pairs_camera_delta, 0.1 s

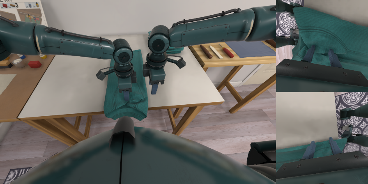R 63 -22 496, 0 63 78, 9 78 -62, 46. L -52 5 519, -1 63 78, -10 -77 63, 46. Base. Head -6 52. Camera 1211, 0 -62 -78

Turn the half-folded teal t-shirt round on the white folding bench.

R: position x=-1 y=-1 z=-2 | L: position x=+0 y=-10 z=-13 rotation rx=+0.1 ry=+0.0 rz=+0.1 | base forward=+0 left=+0 turn_left=+0.0
